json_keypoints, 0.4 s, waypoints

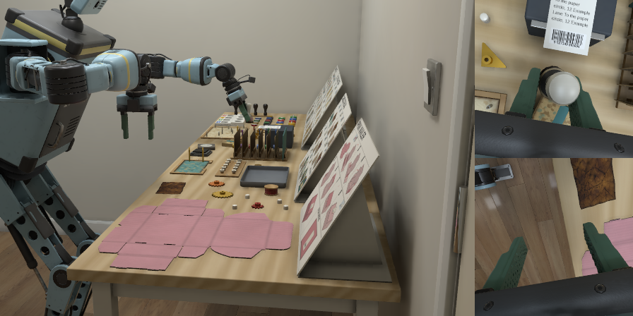R 379 -199 174, 0 -1 -100, 100 0 0, 66. L 632 503 110, 47 -3 -88, -5 -100 1, 32. Base. Camera 900 -1874 533, -13 96 -24, 99 13 0
{"right": {"points": [378.8, -198.3, 293.6, 335.8, -198.8, 173.6, 422.0, -199.1, 173.7]}, "left": {"points": [576.2, 506.5, 215.9, 630.6, 476.8, 110.0, 633.4, 528.5, 109.5]}, "base": [0.0, 0.0, 0.000]}

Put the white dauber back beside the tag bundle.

{"right": {"points": [378.8, -198.6, 293.6, 335.9, -198.8, 173.5, 422.0, -199.1, 173.7]}, "left": {"points": [583.1, 513.3, 140.9, 638.9, 488.8, 35.1, 640.2, 534.4, 35.1]}, "base": [0.0, 0.1, 0.000]}
